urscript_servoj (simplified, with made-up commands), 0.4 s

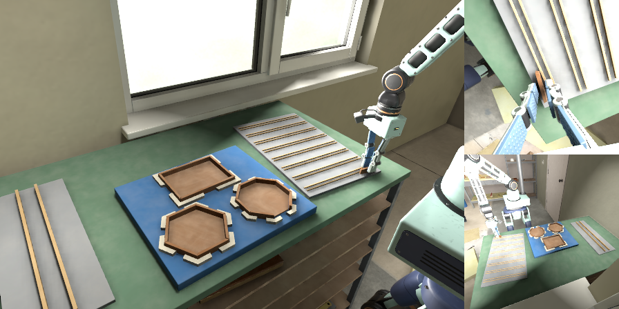R joints 69 45 33 122 -54 28 -64, 333 -261 43, 0 0 -100, 94 -35 1, 17. Torso joints 414. Base. Camera -1 645 620, 61 -57 -55, -66 -75 4
servoj([1.2057, 0.7901, 0.5717, 2.1294, -0.9461, 0.4910, -1.1097])
rq_move(224)
set_torso([0.414])
set_base([0.000, 0.000, 0.0000])

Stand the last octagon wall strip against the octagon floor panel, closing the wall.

servoj([1.1936, 0.7957, 0.5621, 2.1263, -0.9527, 0.4882, -1.0986])
rq_move(255)
